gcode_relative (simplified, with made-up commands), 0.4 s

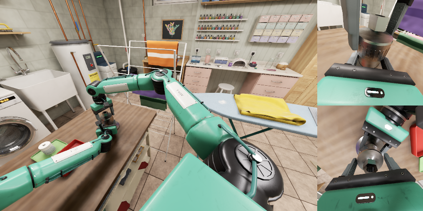R 728 -191 100, 0 1 -100, -18 98 1, 83. L 733 -193 43, 87 -45 -21, -46 -89 0, 61. Base. Camera 119 -64 570, 57 -58 -58, -71 -71 0

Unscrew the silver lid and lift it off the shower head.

T1 G91 G1 X0.2 Y0.2 Z-0.5 A-0.5 B0.4 C-47.8 S83.1
T2 G91 G1 X0.0 Y0.0 Z0.0 A0.0 B0.0 C0.0 S48.4
